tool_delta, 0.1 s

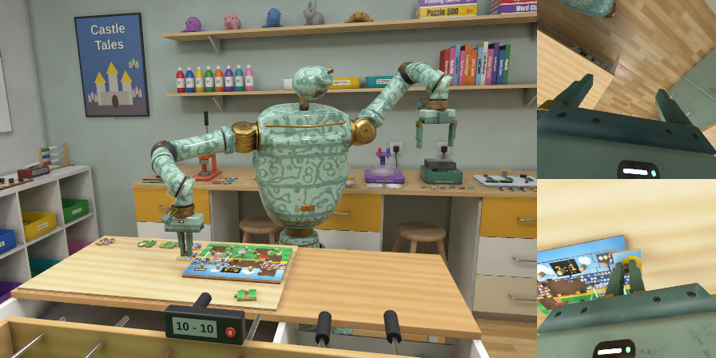R -267 482 1180, 1 100 0, -99 1 16, 11. L 587 196 1427, 0 100 0, 99 0 16, 110. Base. Camera 555, -1 21 98, 100 2 0

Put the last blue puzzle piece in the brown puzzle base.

R500453501501500468489 L500500500 B500500500
